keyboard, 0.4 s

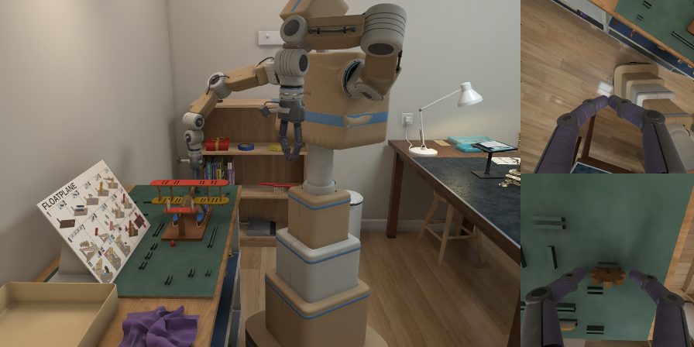R -299 627 1725, 0 100 0, 3 0 100, 60, tips 0 -38 146, 0 38 147. L 76 280 994, 0 100 0, -48 0 88, 0, tips 0 9 145, 0 -5 146. Base. Camera 667, 0 31 95, 100 1 0

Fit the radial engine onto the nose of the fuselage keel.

R> x13 thumb 0 7 0 index 0 -7 0
